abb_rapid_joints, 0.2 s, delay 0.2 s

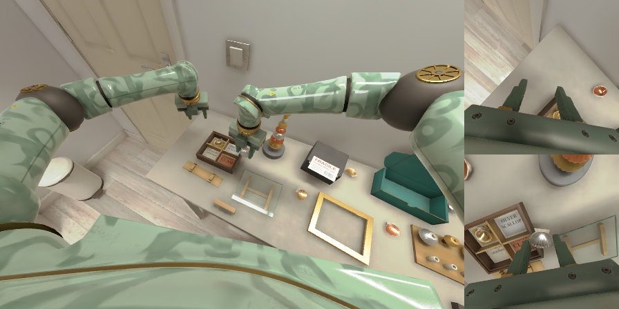R joints 96 4 -112 83 -108 80 -101, 441 23 84, -3 1 -100, -41 -91 0, 41. L joints 79 39 -84 87 89 -92 92, 575 239 102, 28 7 -96, 26 -97 0, 52. Torso joints 378. Base. Camera 121 13 552, 54 10 -84, 18 -98 0
T_ROB_R: MoveAbsJ [95.5,3.9,-112.2,83.3,-108.0,80.3,-100.8], vmax, fine, tool0;
T_ROB_R: g_MoveTo 41.1;
T_ROB_L: MoveAbsJ [78.6,39.0,-84.5,86.9,89.3,-91.7,92.4], vmax, fine, tool0;
T_ROB_L: g_MoveTo 52.2;
Set_torso [378.0];
Set_base [0.0,0.0,0.0];

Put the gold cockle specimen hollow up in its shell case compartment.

T_ROB_R: MoveAbsJ [90.0,-9.1,-112.8,55.7,-102.7,81.6,-124.0], vmax, fine, tool0;
T_ROB_R: g_MoveTo 38.4;
T_ROB_L: MoveAbsJ [78.7,39.5,-84.4,86.7,88.5,-91.7,94.0], vmax, fine, tool0;
